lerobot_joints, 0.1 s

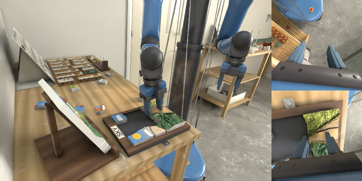R joints -20 20 82 8 -107 -36, 493 -31 46, -15 9 -99, -84 52 17, 48. L joints 8 -34 143 0 -109 -9, 219 236 91, 0 0 -100, 0 100 0, 60. Torso joints 766. Base. Camera 1062 122 416, -83 -35 -44, -41 91 5
{"right_j1.pos": -20.3, "right_j2.pos": 19.6, "right_j3.pos": 81.7, "right_j4.pos": 8.1, "right_j5.pos": -107.2, "right_j6.pos": -36.0, "right_grip.pos": 51, "left_j1.pos": 8.4, "left_j2.pos": -34.1, "left_j3.pos": 142.6, "left_j4.pos": 0.1, "left_j5.pos": -108.5, "left_j6.pos": -8.6, "left_grip.pos": 64, "t1.pos": 766.2, "forward.pos": 0.0, "left.pos": 0.0, "turn_left.pos": 0.0}

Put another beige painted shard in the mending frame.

{"right_j1.pos": -17.7, "right_j2.pos": 19.6, "right_j3.pos": 84.8, "right_j4.pos": 7.4, "right_j5.pos": -110.3, "right_j6.pos": -37.8, "right_grip.pos": 51, "left_j1.pos": 8.2, "left_j2.pos": -34.1, "left_j3.pos": 142.6, "left_j4.pos": 0.1, "left_j5.pos": -108.5, "left_j6.pos": -8.4, "left_grip.pos": 64, "t1.pos": 766.3, "forward.pos": 0.1, "left.pos": 0.0, "turn_left.pos": 0.0}
